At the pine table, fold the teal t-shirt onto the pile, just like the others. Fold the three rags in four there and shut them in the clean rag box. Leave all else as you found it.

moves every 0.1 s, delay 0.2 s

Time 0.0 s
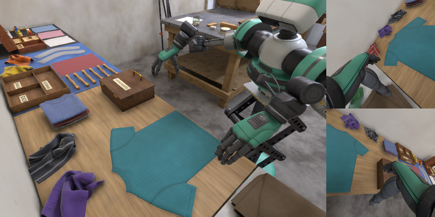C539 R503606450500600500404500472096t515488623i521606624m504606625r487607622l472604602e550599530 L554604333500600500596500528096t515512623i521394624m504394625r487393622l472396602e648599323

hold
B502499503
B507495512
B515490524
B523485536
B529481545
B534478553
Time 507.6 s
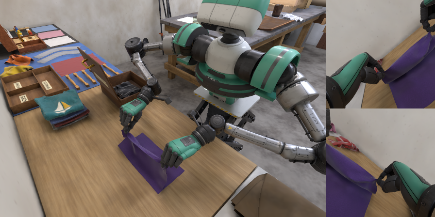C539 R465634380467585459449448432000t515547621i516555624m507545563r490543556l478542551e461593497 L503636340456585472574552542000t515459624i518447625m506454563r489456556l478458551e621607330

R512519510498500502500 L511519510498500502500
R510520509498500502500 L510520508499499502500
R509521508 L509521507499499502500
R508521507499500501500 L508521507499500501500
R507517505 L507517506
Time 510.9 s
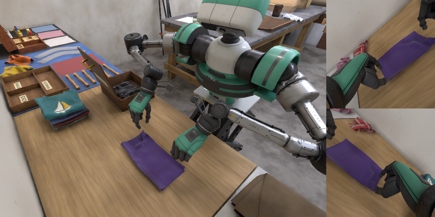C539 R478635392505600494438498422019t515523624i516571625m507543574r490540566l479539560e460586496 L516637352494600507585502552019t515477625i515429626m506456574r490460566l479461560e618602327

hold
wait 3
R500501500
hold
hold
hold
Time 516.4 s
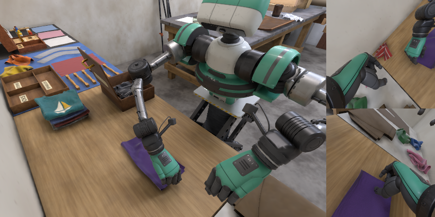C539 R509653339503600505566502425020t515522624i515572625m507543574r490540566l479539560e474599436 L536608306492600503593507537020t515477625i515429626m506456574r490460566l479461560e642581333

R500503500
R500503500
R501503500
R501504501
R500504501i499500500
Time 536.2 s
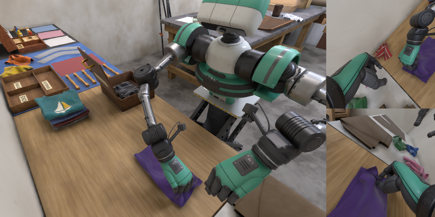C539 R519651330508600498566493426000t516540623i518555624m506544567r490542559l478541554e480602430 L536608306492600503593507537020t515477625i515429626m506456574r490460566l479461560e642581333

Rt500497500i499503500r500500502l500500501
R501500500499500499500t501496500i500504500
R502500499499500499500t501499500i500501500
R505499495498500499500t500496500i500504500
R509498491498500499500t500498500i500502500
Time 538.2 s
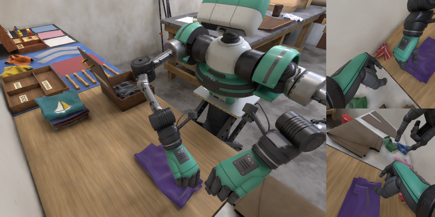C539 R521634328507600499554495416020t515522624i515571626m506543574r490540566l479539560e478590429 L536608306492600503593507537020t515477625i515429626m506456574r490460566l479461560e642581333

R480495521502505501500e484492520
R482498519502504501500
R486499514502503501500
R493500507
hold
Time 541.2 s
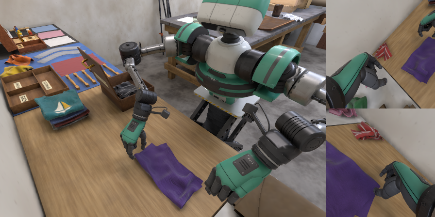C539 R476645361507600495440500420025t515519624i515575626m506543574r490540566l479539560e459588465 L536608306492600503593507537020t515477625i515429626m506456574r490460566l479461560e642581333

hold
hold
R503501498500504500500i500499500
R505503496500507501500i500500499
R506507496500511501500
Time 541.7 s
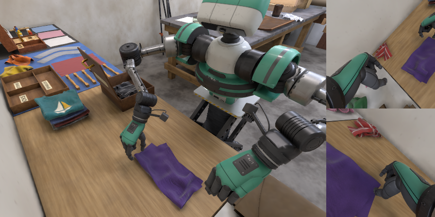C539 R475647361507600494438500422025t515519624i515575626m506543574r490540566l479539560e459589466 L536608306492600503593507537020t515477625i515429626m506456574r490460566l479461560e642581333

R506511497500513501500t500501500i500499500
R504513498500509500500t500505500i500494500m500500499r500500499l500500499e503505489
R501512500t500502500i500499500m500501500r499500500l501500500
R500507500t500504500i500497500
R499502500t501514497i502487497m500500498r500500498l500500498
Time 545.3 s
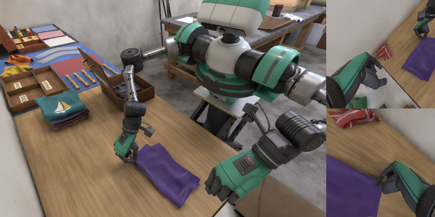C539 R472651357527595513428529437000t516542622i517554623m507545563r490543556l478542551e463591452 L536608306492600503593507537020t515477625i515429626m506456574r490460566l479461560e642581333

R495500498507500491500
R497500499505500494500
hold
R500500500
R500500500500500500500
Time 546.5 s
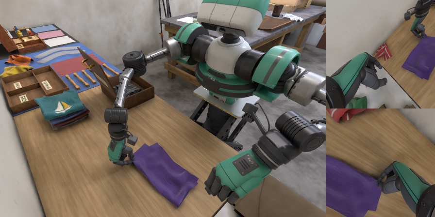C539 R470651356543586527435550443000t515542622i516554624m507545564r490542557l478541552e467591444 L536608306492600503593507537020t515477625i515429626m506456574r490460566l479461560e642581333

R493496496498500502500t500493501i499505501r500500502l500500502
R489493494496500504500t500494500i500505500
R485489493495500506500t500499500i500501500r500500502
R487485496493498507500t500496500i500504500r500500502
R491483501491496508500t500498500i500502500
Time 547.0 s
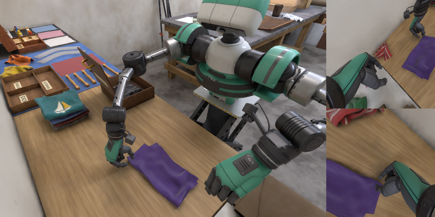C539 R467650354541588524434547441011t515528624i515565626m507544574r490541564l478539559e467590444 L536608306492600503593507537020t515477625i515429626m506456574r490460566l479461560e642581333

R494480506491496509500t500496500i500504500
R494477509491496508500t500498500i500502500
R495478508493497507500t500497500i500503500e492489521
R496483506495498505500
R498491503
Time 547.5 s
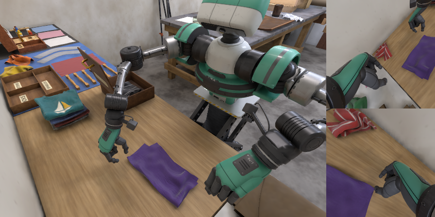C539 R461640354526596512432527432017t515524624i515569626m507544574r490541566l478539559e462587453 L536608306492600503593507537020t515477625i515429626m506456574r490460566l479461560e642581333

R500498501499499500500
hold
hold
R504499504500500501500 L498505504500499500500t500499500i500501500
R509499507499500502500t500501500i500498500 L496512508501498499500
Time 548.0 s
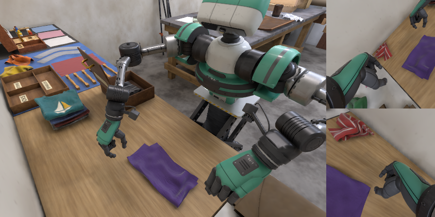C539 R460636356522597508433521429020t515523624i515571626m507544574r490541566l478539559e461585457 L536608306492600503593507537020t515477625i515429626m506456574r490460566l479461560e642581333

R515499511498500503500i500499500 L494519514501497498500
R519500513497500503500i500499500 L492524518502496498500i500501500
R521500514497500503500 L491526519502495499500
R521500515497500504500i500499500 L491526519501495499500
R522500515498500504500t500501500e497497514 L492526520501496498500
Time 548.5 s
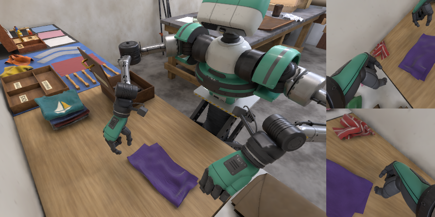C539 R464636359519598505432517428019t515523624i515570626m507544574r490541566l478539559e459585462 L534614310493600504591504540019t515477625i515430626m506456574r490460566l479461560e641583332

R523500514498500503500 L492525521502496498500t500499500e491507496
R524500514497500503500 L492525522502495499500e491509497
R525502514497500504500 L492523523501494499500e490511497
R528508515497500504500 L492524526501494499500
R529513515498500503500 L492523526500494500500
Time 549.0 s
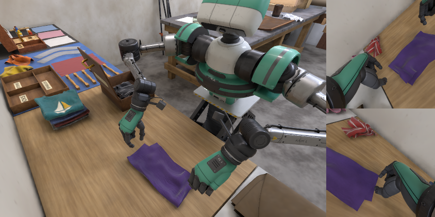C539 R476636368512599499431507428017t515524624i515569626m507544574r490541566l478539559e458584469 L528630322495600507587500549018t515476625i515430626m506456574r490460566l479461560e637587331

R525517512498500503500 L493524522500494500500
R520518508498500503500 L494524517500494499500
R513516504 L495522510
R506511502 L497517504500499500500
R502506501 L499510501
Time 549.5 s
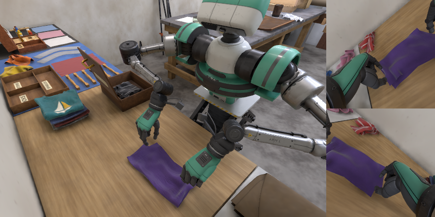C539 R489643374505600494431499428017t515524624i515569626m507544574r490541566l478539559e458589470 L524643334496600508581499559017t515476625i515430626m506456574r490460566l479461560e630595329

hold
hold
hold
hold
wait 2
L500499500
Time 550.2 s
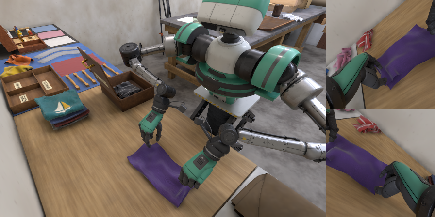C539 R491646375505600493431499428017t515524624i515569626m507544574r490541566l478539559e459591470 L523648335496600508581499559017t515476625i515430626m506456574r490460566l479461560e629598329

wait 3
R500504500 L500504500
R500509500 L500508500
R500511500 L500510501
R501510500 L500510501
R501510500 L500511501
R500509500 L500510501
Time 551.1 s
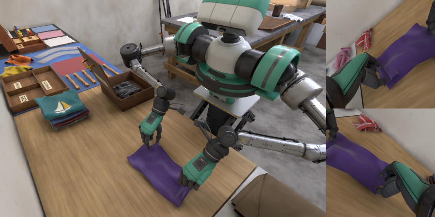C539 R491649375505600493431499428017t515524624i515569626m507544574r490541566l478539559e459592470 L523650335496600508581499559017t515476625i515430626m506456574r490460566l479461560e629599330

R500506500
R500502501
L500500500
hold
hold
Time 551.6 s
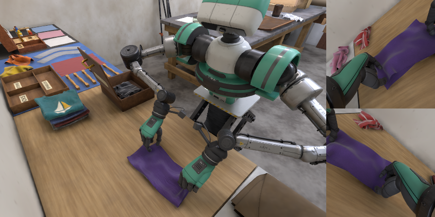C539 R491653375505600493431499428017t515524624i515569626m507544574r490541566l478539559e459594469 L523654335496600508581499559017t515476625i515430626m506456574r490460566l479461560e629600330

hold
R500501500
R500502500 L500501501
R500503500 L500502501
R500503500 L500503500
R501503500 L500503500
R501503500 L500503500
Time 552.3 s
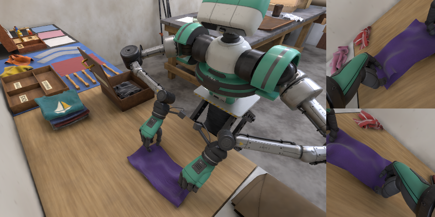C539 R491654375505600493431499428017t515524624i515569626m507544574r490541566l478539559e459594470 L523655335496600508581499559017t515476625i515430626m506456574r490460566l479461560e629600330

R501504500 L500504500
Ri499500500 L500503500
Li499500500
R500503500
hold
Lt500500499
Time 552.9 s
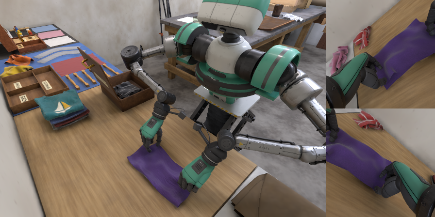C539 R491654375505600493431498428017t515524624i515569625m507544574r490541566l478539559e460595469 L523655335496600507581499559017t515476625i515431626m506456574r490460566l479461560e629601330

hold
Ri500501500
Ri501501500 Lt501499500
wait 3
R501504500t500503500i500498500
R501504500500499500500t501507499i501494499m500500498r500500498l501500499 L500503500501499500500
R501503500t501510498i501490498m500500497r500500497l501500497 Li500499500
Rt501515496i502485496m500500497r500500497 L501503500500499499500i500501500
R500503500i501489497m500500497r500500497l501500497 Lt501491499i502510498m500500499r500500499l500500499
Rt500504499i500496499m500500497r500500497 L500504500t502483496i503518495m500500497r500500497l500500497
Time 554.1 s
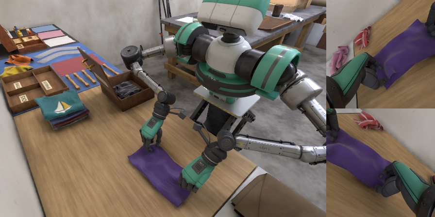C539 R491654375505600492432498427009t516530623i516564624m507544572r490541564l479539558e460595470 L523655335495600508580500560017t515476624i515431625m506456574r490460566l479461560e629601330

R500502500t500499501i500502501m500500497r500500497l500501498 L500503500t502477493i504523492l501500497
R500503500t499497502i499503502m500500497r500500497l500500498 Lt501486496i502513496m500500497r500500497
Ri499504502m500500497r500501498l500501498 Lt499496499i499502500m500500497r500500497l501499497
Rt500496502i499504502m500500499l500501499 L500502500t499500500i499499501m500500497
Rm499500501r500501501l500500501 L500503500t499501501i499498502m500500497r500500497l500500498
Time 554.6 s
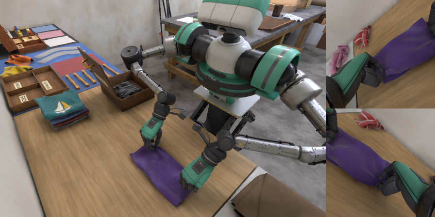C539 R491655375505600493432498427000t516537622i517557623m507544567r490540560l479540554e460595470 L523656335496600508580499560000t517462621i518447621m506456571r490460563l479461557e629601330

Rm499500503r500500502l500500502 Lt499503502i499497502m500500497r500500497l500500498
Rm500500503r500500503l500499503 Li499497502m500500497r500499498l500499498
R499504500i499504501m500500502 Lt499504501i499496501m500500499r500499500l500499500
Rt499494501i499506501m500500502r500500502l501499502 L500504499t499506502i499494502m500500502r500500503l500500502
Rt499492502i499507502m500501503r500499503l501499503 Lt499508502i498491502m500499504l500501505
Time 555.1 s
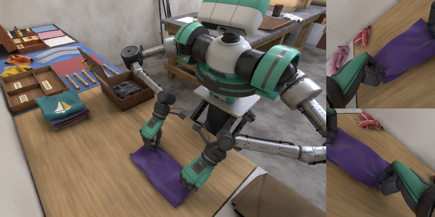C539 R491654375505600492432498427000t516536623i516558623m506544568r490541561l478540555e460595470 L523656335495600507580499560000t516462622i517446623m507456566r490460559l479460553e629601330

Ri499507502m500501503r500499503 Lt499509502i498490502m500500504
R500503500t499492501i499507502m500500502l500500502 L501503499t499510502i498490502r500500502l500500503
Rt500492501i499507502m500500502r500500502 Lt500510502i499490502m500500502r500500502l500500502
Rt500492501i499508502 Lt500509502i499490502m500500502r500500502
Rt500494501m500500502 Lt500509502i499490502m499500502r500500502
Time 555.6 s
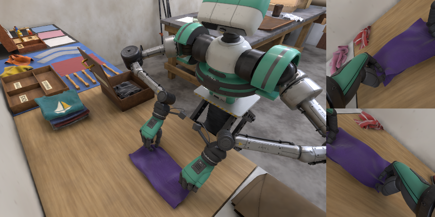C539 R491654375505600492432498427006t515532624i516561624m506544572r490540565l479539559e460595469 L523656335495600507580499560003t515466623i516441624m507456570r490460562l478460558e629601330

Rt500502500i500501500 Lt500500501i500499500m499501503r500500502
R499504500t500510498i500494498m500499499r500500498l500500499 Lt501490498i501509498m500501500r499500500l501500499
Rt501515497i502489497m500500497r500500497l500500497 L500503499t501483495i502517495m500500497r500500497l501500497
R499503500t501518495i502485495l501500497 Lt502481493i503518493m500500497
Rt502521491i503480491m500500497r500500497 Lt502478490i504520490m500500497r500500497l501500497
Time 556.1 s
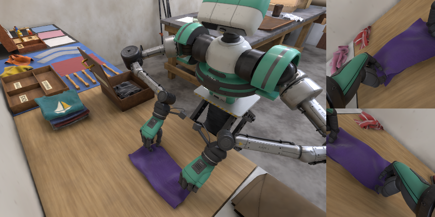C539 R491654375505600492432498427008t515530624i516562625m507544574r491540566l479539559e460595469 L523655335495600507580499560005t516468624i516439625m506456573r490460565l479461559e629601330

R500502501t503522490i504480490m500500497r499500497l501501498 L500502500t502479491i503518491m500500497r500500497
R500503500t502518492i503483492m500500497l500500498 Lt502480491m500500497l500500498
Rt502516494i503485494m500500497r500500497l500500498 L500503500t501482492i502517492m500500497r500500497l500500498
R500503500t501513495i501487495m500500497l500500498 Lt500484494i500515494m500500497l500500498
Rt500510497i499490497m500500497r500501497l500501498 Lt499487495i496512495m500500497r500499498l500499498
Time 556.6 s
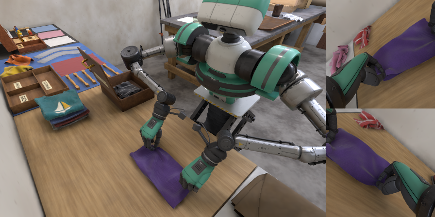C539 R491655375505600493432498427000t516540622i518554622m507544569r490540561l479539555e460595470 L523656335496600507580499560000t518460622i519446623m506456568r490460560l479460555e629601330

Rt500507498i499494498m500500497l500501498 Lt501493498i495505498m500500497l500499498
Rt500504499i500497499m500500497r500501498 L500503499t504497500i499503499m500499498r499499499
Rt500502500i500499500m500501498l500501499 Lt505500501i500500501r499499499l500499499
Rt500500501i500501501m500501500r500502499 Lt505502501i499498501
Rt501505499i501496499m500500502r499501501l500501501 Lt506496500i501503499m500500501r500498500l500499500
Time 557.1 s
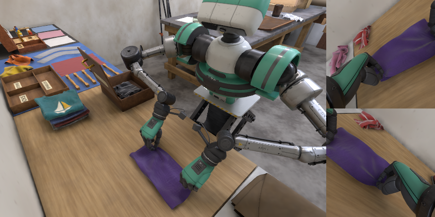C539 R491654374505600492432498427000t515539622i517554623m507544564r490541558l479540552e460595469 L523656335496600508580499560000t510456621i517449622m506456564r491459558l479459552e629601330

Rt501511496i501490496r499501500 Lt506492498i501508497
Rt502519492i503483492m500500501 Lt507481492i503518491
Rt503524489i504478489m500500499l500500499 L500503500t509468481i506530480
Rt505534480i507468480 Lt510465478i507532477
Rt506537477i508465477r500500499 Lm500500499r500500499
Rt506537477m500501499r500501499 L499501499t510478486i503515490
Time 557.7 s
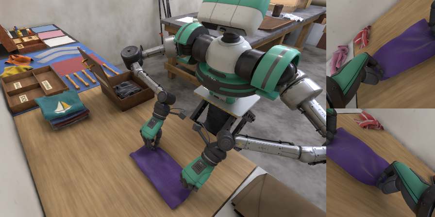C539 R491654374505600492432498427000t515540623i517554623m507545564r490543557l478542552e460595470 L523656335496600507580499560000t509454620i518453622m506455564r490457557l478458552e629601330

R500503501t506537477i508465476 L500501500t510481488i502510493
Rt506538477i508464476 L500501500t510482489l500500499
R500500500500500500500 L499500500t505519510i496480512m500503511r500502510l501503508
hold
Li497484509
